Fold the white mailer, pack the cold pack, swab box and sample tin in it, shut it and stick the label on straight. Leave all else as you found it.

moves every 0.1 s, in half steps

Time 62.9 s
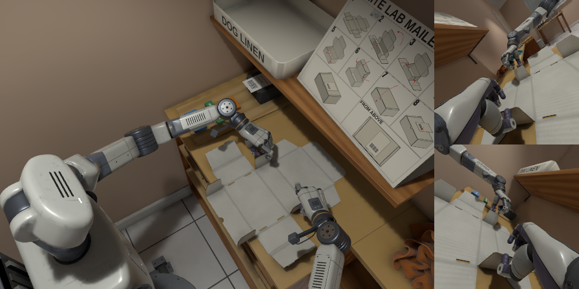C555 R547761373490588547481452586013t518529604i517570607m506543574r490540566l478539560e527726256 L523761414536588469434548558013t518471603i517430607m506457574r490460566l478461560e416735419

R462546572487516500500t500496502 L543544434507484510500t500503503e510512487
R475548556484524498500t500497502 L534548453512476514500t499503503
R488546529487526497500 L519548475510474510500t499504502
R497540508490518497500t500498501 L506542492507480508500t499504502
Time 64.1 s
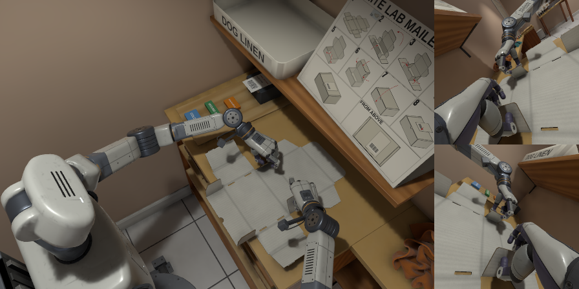C555 R545764377493593537484463591019t517523607i517570607m506543574r490540566l478539560e530722260 L525764410529593477428537559020t517478607i517430607m506457574r490460566l478461560e417733420

R530440448493492500500e512460471 L470442552504508505500
R519458469 L482460534504504505500
R507480488497498500500 L491482515
hold
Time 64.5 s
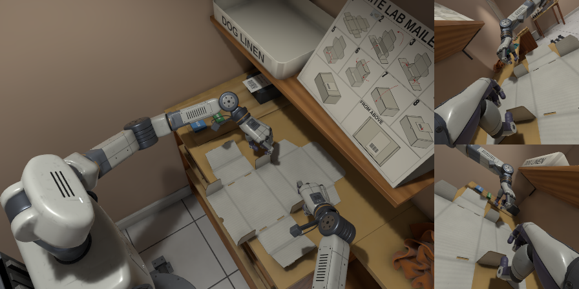C555 R549756370492594534480465592019t517523607i517570607m506543574r490540566l478539560e531716256 L521756417526594477430534562019t517477606i517430607m506457574r490460566l478461560e417727423

hold
hold
R500502500
R500502500498500499500 L496498492502502501500t500502500i500498500
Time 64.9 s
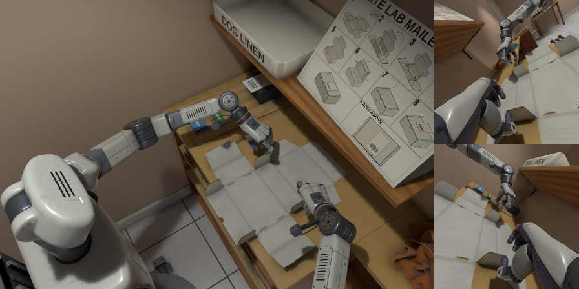C555 R549756370492594534479466592018t517523607i517570607m506543574r490540566l478539560e531716256 L521756417525594477430534562019t517477606i517430607m506457574r490460566l478461560e417727423

R502502501494496498500t500503499i500497499m500500499r500500499l501500499 L479496461508508506500
R502500504491492495500t500501500i499500500m500500501r500500499l501500500 L459494428515516514500t500504500i500496500e475492516
R504498505488488496500t500504499i500497499m500500499l500500499 L446496403521522519500e477488517
R504498505486488495500t501500500i500500501m500500501r500500501l500500501 L448500397523522520500t499503500i499497500e487486513
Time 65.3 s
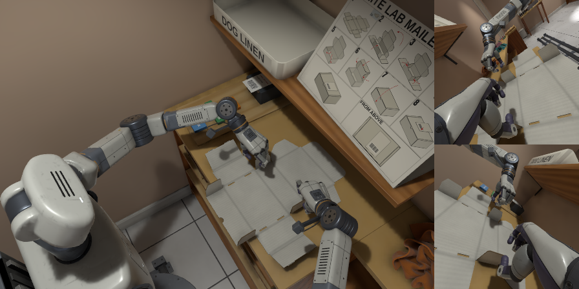C555 R549756370493596527474472592015t517526606i517568607m506543574r490540566l479539559e532715259 L513755404515598485434521573025t517481606i517426607m506457574r490460566l478461560e413726425

R504500505486488495500t501503499i501496499m500500499r500500499l500500499 L456512393521520519500i499498500e500494503
R504500505486488495500t500499500i500500501m500500501r500500501l500500501 L466522393518516519500t499502500i499498500e514498495
R502500507486486495500t500503499i500496499m500500499r500500499l500500499 L473542401516514515500e517508488
R504500505486488495500t500500501i500500501m500500501r500500501l500500501 L476564416514512511500i500499500
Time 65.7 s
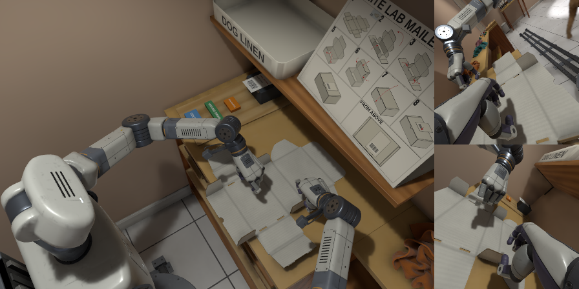C555 R550756371495598518465481592012t517528606i517566607m506543574r490540566l478539559e533712265 L506761385503600497441504581028t516482606i516424607m506457574r490460566l478461560e414726425

R502500504486488495500t500503500i500497499m500500499r500500499l500500499 L481590440510508507500t500501500i500499500
R502500504486488495500t500501501i500500501m500500501r500500501l500500501 L485598463506504505500
R502502507486486495500t500502499i500497499m500501500r500500499l501500500 L491576483
R502510507486488495500t500502500i500498500m500500501r500500501 L496544495
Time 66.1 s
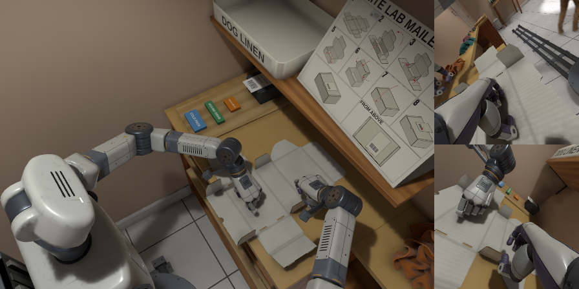C555 R551756371497600509457491590009t517530606i518564607m506544574r490540566l479539559e533710272 L503777378500600501443499582028t516483607i516423607m506457574r490460566l478461560e414732421

R502524504488490496500t501504498i501495498m500500499r500501499l500500499 L500522500
R500534503491492498500t500500501i500500501m500500501r500501500l500500501 L499520502
R502530501t501504499i501496499m500500499r500500499l500500499
R503516502498498499500t500499501i500501501m500500501r500500501l500500501
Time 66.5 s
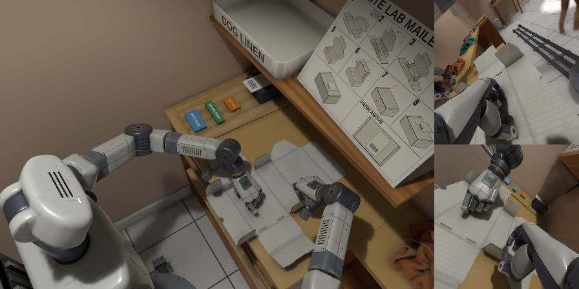C555 R550761372498600504452496588005t518533606i518561607m506543573r490540565l479539559e532711277 L503777378501600501443499582028t516483606i516423606m506457574r490460566l478461560e414733421

Lt501501501i500499502
Ri499502501
hold
Li499499502
R503502502 Lt500502500
R506504502
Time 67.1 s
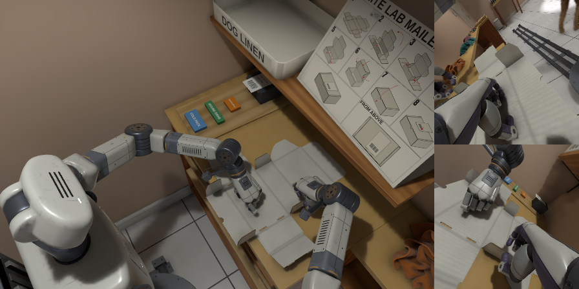C555 R551761372499600504452496588007t518531606i518563608m506543574r490540566l478539560e532711277 L503777378501600501443499582028t516483607i516423607m506457574r490460566l478461560e414733421

R508504503
L499522502i499498503
hold
Lt501501501
Li499497503
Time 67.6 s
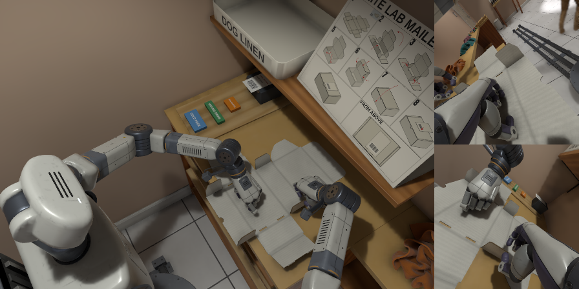C555 R551761372499600504452496588007t518531606i518563608m506543574r490540566l478539560e532711278 L503777378501600501443500582029t516484607i516424607m506457574r490460566l478461560e414733421

R500512503i500499500
R500530503
R500538503t500505500i501495500 Lt501501500i499496502
Ri501495500
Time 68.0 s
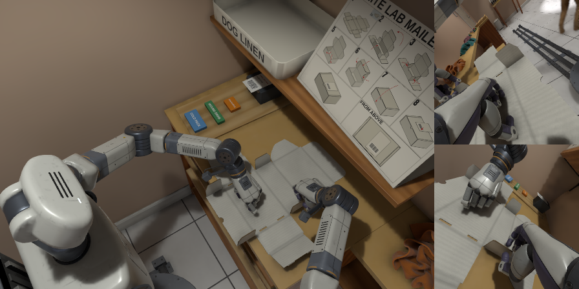C555 R551766372499600504452496588004t518533606i518560608m506543574r490540566l478539560e531713278 L503777378501600501443500582029t516484607i516424607m506457574r490460566l478461560e414733421

R500510503i501495500
Rt500499500i501495500 Li499495503
Rt500497500i500495500
Rt500497500i500495500
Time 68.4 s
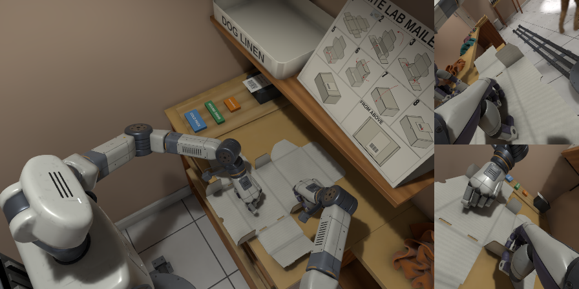C555 R550766372499600504452496588001t518533606i519554608m506543574r490540566l478539560e531713278 L503777378501600501443500582028t516484607i516424607m506457574r490460566l478461560e414733421

Rt500502499i500498499l501500499
Rt500509497i501494496m500500498r500500498l501500498 Li499494503
Rt500504500i500498499m500501500r500499500l501500500
Rt500502499i500498499r499500500
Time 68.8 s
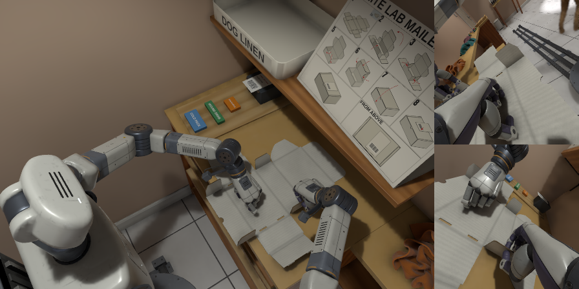C555 R550766372499600504452496588000t518536606i519551607m506544574r490540566l479539559e531713278 L503777378501600501443500582028t516483607i516424607m506457574r490460566l478461560e414733421

R500500500t501507496i501493496m500500498r500500498l500500499
R495496496501500498500t502514492i503488492m500500497r500500497l500500497 Li499493503
R485488491502500494500t502515491i503486490m500500497r500500497
R477484485505502491500t502516491i502485490m500500497r500500497l501500497e508488453 Li498493503
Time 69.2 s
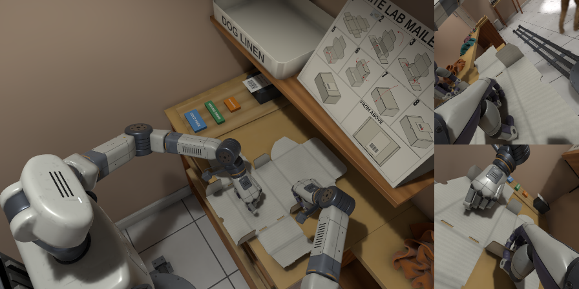C555 R548765371501600505452497588000t517537606i519551607m506544571r490540563l479539557e532713276 L503777378501600501443500582028t516483607i516423607m506457574r490460566l478461560e414733421

R470484480506502489500m500500497r500500497e509484446
R464488478506500489500m500500497r500500497l501501498 L500522503500500503500
R461494478506500489500t503517489i504484487m500500497r500500497l500500498 L499522504t501502501
R460500480506500489500
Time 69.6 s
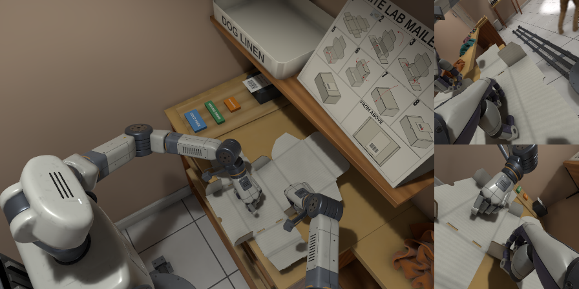C555 R543762367509599509453496588000t517537606i519551608m506544567r490540559l479540554e533711266 L503777377501600501444500583029t517483607i516422607m506457574r490460566l478461560e414733421

R459508478506500489500i504483486m500500497r500501497l500500498
R459516478505500491500
R460522480505500491500 Lt499502500i498495503
R462530481505500491500t503518490m500501498r500501499l500501499
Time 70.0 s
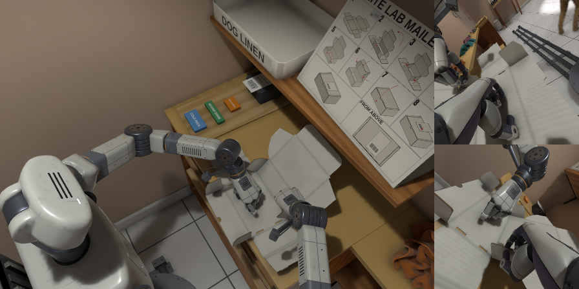C555 R536762363517598513453496588000t518537606i519551608m506544564r490541557l479540552e533710257 L503777377501600500444500583029t517483607i516421607m506457574r490460566l478461560e414733421

R466534482505498491500 Lt498502500
R471538482503498492500 L502522507i498496504
R480536487502500494500r499502499l500501499
R489534491501500496500
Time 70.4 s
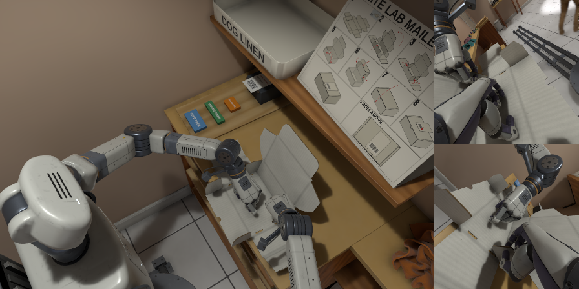C555 R530766360523596517453496588000t518536606i519550608m506545563r490542556l478541551e532711252 L503777377501600500444501583030t516484607i516422608m506457574r490460566l478461560e414733421

R496528495
R501524498500500500500 Lt499500500i499498502
R514512505496500505500 Lt499497500i500503500m500500499r500500499l500500499
R532494514494500511500e506490522 Lt500494499i501506499m500500497r500500497l501500497
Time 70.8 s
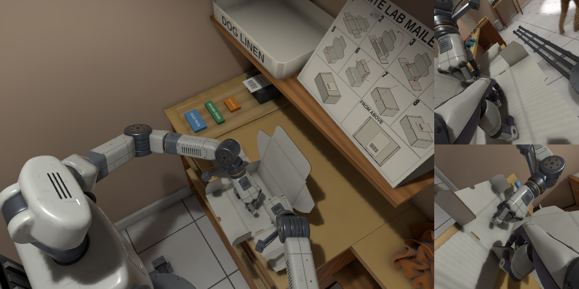C555 R530766360523596516453496588000t518536606i519550608m506545563r490543556l478542551e532712251 L503777377501600500443500582029t516483607i516422607m506457574r490460566l478461559e414734421

R549482525491500515500e510484540 Lt500493499i501507498
R562482535488500519500 Lt500495499m500500497r500500497l501499497
R551486532489498517500t501509495i502491494 Lt500499501i500500501m500500497r500500497
R531492519t500500499i500499500 Lt500501501m500500497r500500497l500500498
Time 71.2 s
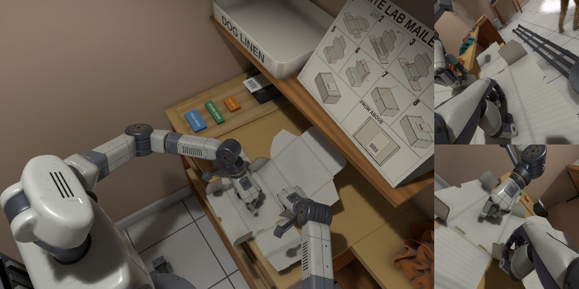C555 R539763365512599510452497588000t519536607i519550608m506545563r490543556l478542551e533710260 L503778378500600501443499582022t516479605i517428605m506457569r490460562l479460556e414733421

Rt500498499i500502500 Lt500502501i499497502m500500497l500500498
Rt499496500i499505500 Li499496502r500499499
Rt499492500i498512500m500500502r500499502l500499501 Lm500500501l500500501
Rt499494501i499511500m500497504r501497503l501498505 Lt500503501m500500502r500499501
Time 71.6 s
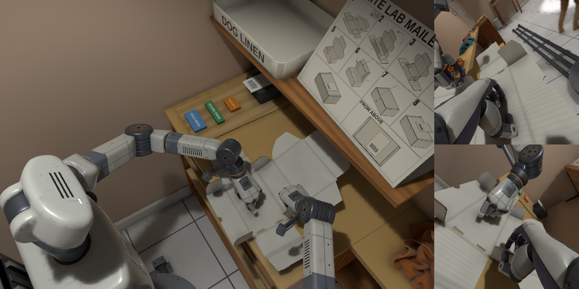C555 R539762365512599510452497588007t518530606i518559608m506545564r490542557l478541551e533710261 L503778378500600501443499582023t516480605i517428606m506457568r490459561l479460555e414733421

Rt499500500i499506500m500500506r500498506l500499504 Li499496502m500500503r500500502l500500502
Rm500500506r500499504l501498504 Lr500500502l500500502
R499486504499502504500t499497500i499505500m500500506l501499504 L498500506497498500500m500500502r500500502
R494456508498502509500t500496500m500499505r500500502l501500504 L493466512496496499500m500500502
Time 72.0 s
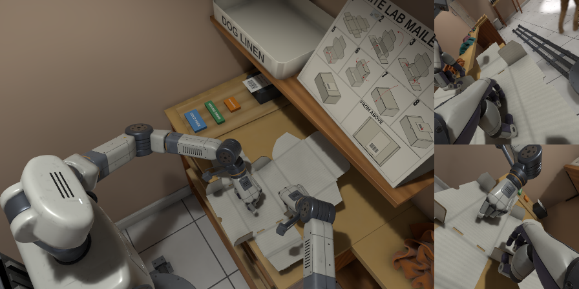C555 R539760366510599510453496588011t517528607i517565608m507543572r490540562l479539557e533709261 L503777378500600501443499582025t516481606i516426607m506457571r490459563l478460557e414733421

R482440514498502516500t500494500i499507500r500500502 L489434527494490495500r500500501l501500501e475474526
R468448516496504522500r500500502 L485414539490484490500t500502500i500498500m500500503r500500502l500500502e459468534
R465472513494504521500r500500502l500500501 L478420549486478489500
R478490509495502514500r500500502 L477430556484476488500r500500502
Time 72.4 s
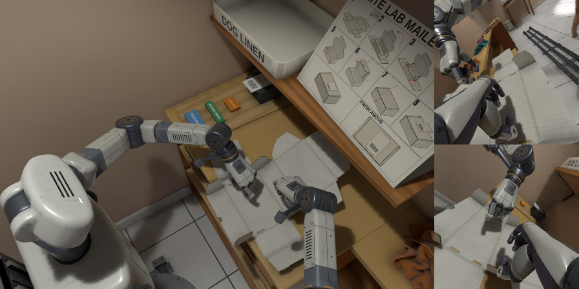C555 R533752368498600507455493589018t517524607i517570608m506543574r490540564l479539559e534707264 L500762385506600494434509575029t516483607i516423607m506457574r490459565l478460559e407729426

Rr500500502 L476438560484474488500l501501501
L476442560485474486500
R501500498 L479454547489480489500
L488474526
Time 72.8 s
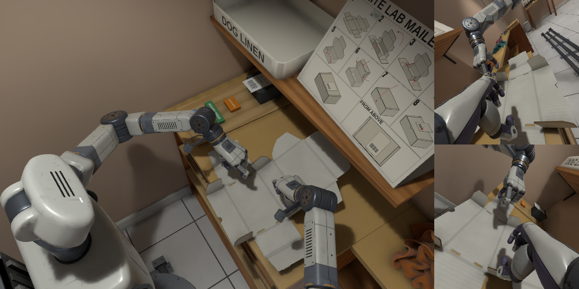C555 R533752368497600506455493589018t517524607i517570608m506543574r490540566l479539560e534707265 L496752395516598487425520563029t516483607i516423607m506457574r490459566l479461560e394727431

L497492508498496499500
hold
hold
hold
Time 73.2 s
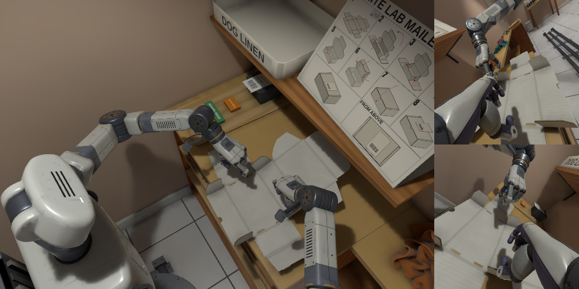C555 R533752368497600506456493589018t517524607i517570608m506543574r490540566l479539560e534707265 L496751396516598487424521562029t516483607i516423607m506457574r491459566l479461560e393726431

hold
R498500499
R497500500
hold
hold
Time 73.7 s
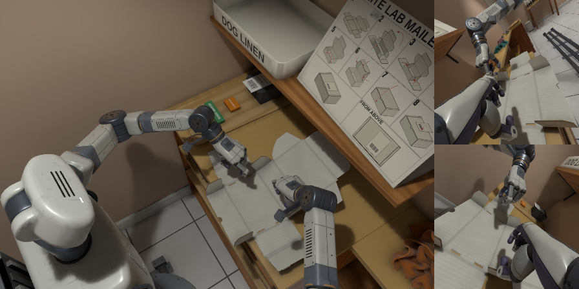C555 R533752368497600506456493589018t517524607i517570608m506543574r490540566l479539560e534706265 L496751396516598487425520562029t516483607i516423607m506457574r491459566l479461560e393726431

hold
hold
Lt500501503i500497505m500500503
Lt502508512i500489514m499499518r500504509l500500502
Lt500517516i502479516m498481540r498491537l501500523
